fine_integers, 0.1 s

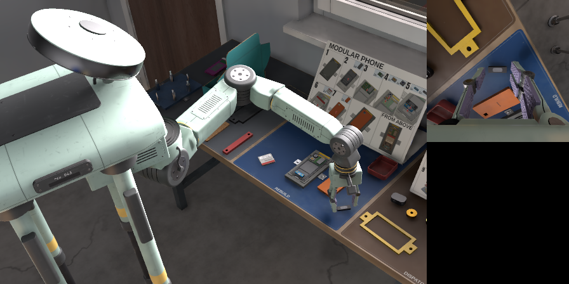R 699 -166 34, 0 0 -100, -92 39 0, 51. Base. Camera -11 -1054 1315, 26 70 -66, 89 -45 -13
69864,-16628,3400,17287,-26195,45,5144,0,0,0

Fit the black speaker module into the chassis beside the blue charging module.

69964,-16616,3100,17298,-26192,61,5140,-4,0,0
